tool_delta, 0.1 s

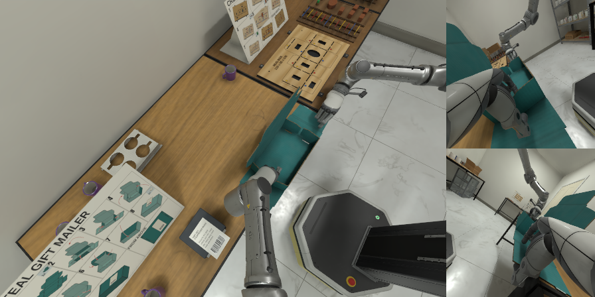R 402 820 472, -29 88 -38, -54 -48 -69, 30, tips 14 18 122, 17 83 123, 7 47 80, -11 44 71. L 150 784 202, 25 96 10, -58 24 -78, 29, tips 15 -19 122, 16 -82 123, 7 -47 80, -11 -43 71. Base. Camera 1548, -4 91 41, 100 4 0

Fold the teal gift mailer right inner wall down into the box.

R499500501500500500499t500501500i500499500m500500500r500500500 L500502506499502499501t500500500i500499500m500500501r501500503 B500500500
